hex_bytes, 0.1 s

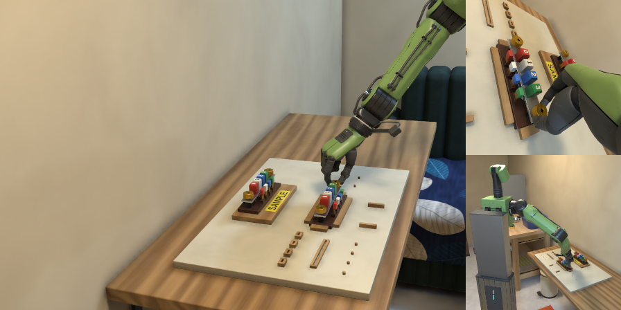R 234 602 1426, -10 99 14, -91 -4 -40, 8, tips 15 31 124, 15 64 125, 7 44 69, -10 40 61. Base. Camera 1491, -2 34 94, 100 5 0

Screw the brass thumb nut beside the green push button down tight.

8007FF80584B861A45FFF800800800800800800800800800800800800800800800
